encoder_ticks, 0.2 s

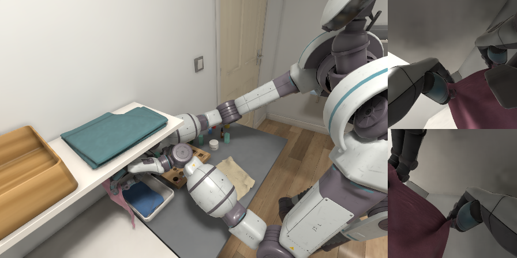R joints 75 10 -59 67 55 1 -8, 936 229 239, 60 60 -53, 37 38 85, 0, tips 18 48 154, 30 59 154, 5 60 154. L joints 39 13 -20 110 -61 -75 59, 770 297 238, 56 58 -60, -42 -42 -80, 0, tips 22 -52 150, 29 -69 153, 6 -68 152. Torso joints 484. Base. Camera 352 606 755, 28 -78 -57, -96 -27 -9
2902,2156,1376,2810,2675,2064,1958,0,18,48,154,30,59,154,5,60,154,2487,2195,1817,3301,1351,1195,2717,0,22,-52,150,29,-69,153,6,-68,152,484,0,0,2048

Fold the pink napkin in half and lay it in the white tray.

2886,2168,1404,2837,2668,2011,1951,0,23,68,148,29,49,149,6,55,152,2492,2197,1794,3305,1363,1162,2716,0,23,-60,148,29,-61,150,6,-68,153,484,0,0,2048
